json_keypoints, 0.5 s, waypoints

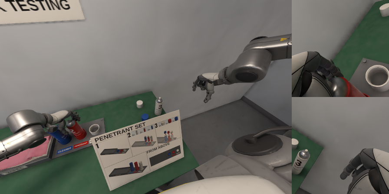R 394 -429 322, 0 0 -100, 99 -12 0, 48, tips 11 7 134, 16 95 136, 7 47 80, -11 43 71. L 597 245 128, 0 0 -100, -86 51 0, 73, tips 11 -6 134, 25 -96 136, 7 -95 136, -11 -95 132. Base. Head -22 44. Camera 130 -31 684, 67 -27 -70, -37 -93 0
{"right": {"points": [393.8, -429.2, 441.7, 360.5, -425.3, 321.6, 428.0, -433.6, 321.8], "thumb": [11.4, 6.8, 134.2], "index": [16.2, 94.6, 135.5], "middle": [7.0, 47.3, 80.0], "ring": [-10.5, 43.0, 71.0]}, "left": {"points": [597.2, 245.4, 248.5, 556.8, 269.1, 128.6, 637.2, 221.9, 128.4], "thumb": [11.3, -6.1, 134.0], "index": [25.2, -95.6, 135.7], "middle": [6.8, -95.4, 135.6], "ring": [-11.0, -95.5, 131.6]}, "base": [0.0, 0.0, 0.000], "head": [-0.383, 0.768]}

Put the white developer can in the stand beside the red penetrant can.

{"right": {"points": [392.2, -429.1, 441.9, 360.5, -425.1, 321.4, 427.5, -433.4, 322.4], "thumb": [11.5, 7.3, 134.1], "middle": [7.1, 46.8, 79.7], "ring": [-10.5, 43.0, 71.1]}, "left": {"points": [596.2, 231.7, 324.8, 556.4, 255.2, 204.8, 635.9, 208.7, 204.7], "thumb": [11.7, -6.6, 134.0], "index": [25.1, -95.1, 135.7], "middle": [6.7, -95.1, 135.6], "ring": [-11.0, -95.8, 131.6]}}
